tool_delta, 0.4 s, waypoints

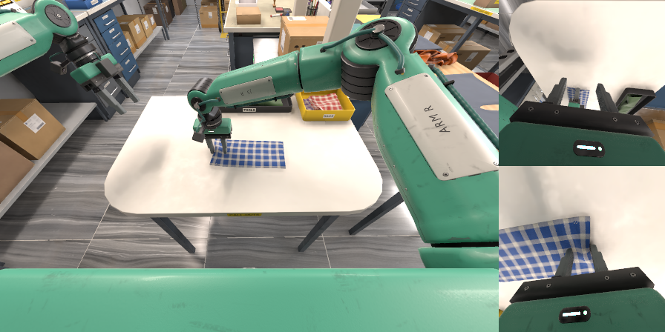R -108 476 442, 5 100 0, -100 5 4, 35. L -365 321 485, 37 92 -13, 16 7 98, 59. Base. Head 0 52. Camera 490, 0 79 61, 100 0 0

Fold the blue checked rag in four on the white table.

R500495504501501500496 L500500500501499499500 B500500499 E496499
